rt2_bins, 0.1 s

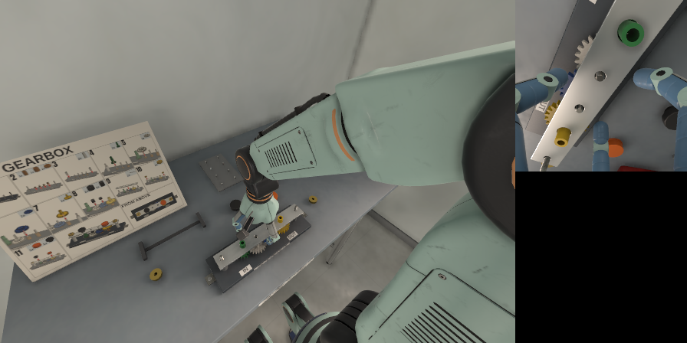R 273 -16 70, 0 0 -100, 100 -2 0, 72, tips 0 -44 147, 38 22 147, -38 22 146. Base. Camera 46 161 569, 58 -43 -69, -60 -80 0

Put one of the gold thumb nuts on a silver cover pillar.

0 128 128 130 128 128 128 126 128 128 128 128 128 128 128 128 128 128 128 128
